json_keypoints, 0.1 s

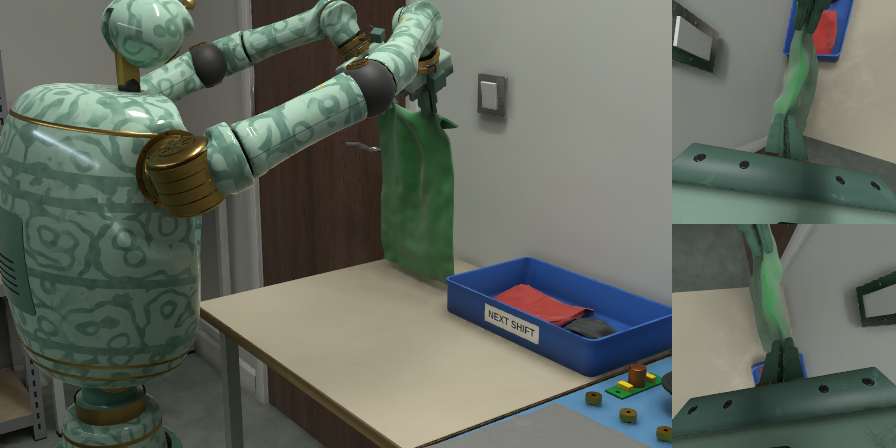R 678 -53 1184, 41 34 -85, 90 1 43, 5. L 677 80 1186, 42 -33 -84, -89 0 -45, 4. Base. Camera -459 -1491 1491, 51 81 -28, 84 -54 -2
{"right": {"points": [629.7, -94.0, 1286.3, 667.1, -53.3, 1179.1, 689.6, -53.2, 1189.8]}, "left": {"points": [626.4, 119.5, 1286.9, 666.4, 79.7, 1180.3, 687.8, 79.6, 1191.0]}, "base": [0.0, 0.0, 0.000]}

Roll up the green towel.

{"right": {"points": [635.4, -93.5, 1291.5, 675.6, -53.1, 1185.2, 697.2, -53.1, 1196.1]}, "left": {"points": [631.9, 119.1, 1291.8, 676.7, 79.6, 1187.2, 694.4, 79.7, 1196.7]}, "base": [0.0, 0.1, 0.000]}
